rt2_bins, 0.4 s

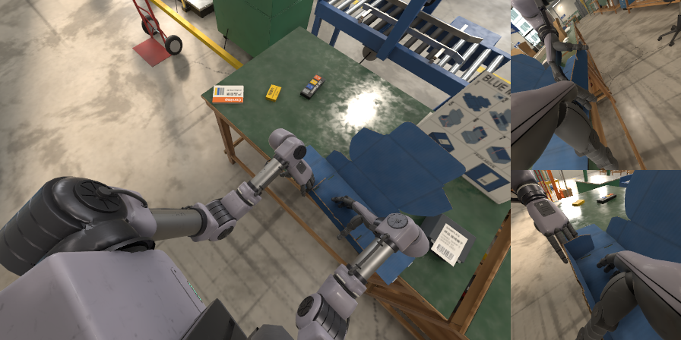R 484 -88 865, -54 33 -77, 75 61 -26, 96, tips 15 -25 118, 27 115 118, 5 117 119, -16 106 119, -41 107 99. L 473 111 839, -3 1 -100, -13 99 2, 96, tips 15 12 123, 26 -106 124, 5 -99 127, -16 -106 122, -40 -102 103. Base. Camera 199 41 1597, 25 27 -93, 73 -68 0

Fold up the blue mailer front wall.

0 128 128 128 128 128 128 0 128 128 128 128 129 128 128 128 128 128 128 128 128 128 128 126 126 128 128 128 127 1 128 128 128 128 128 128 128 124 126 128 128 128 128 128 128 128 128 128
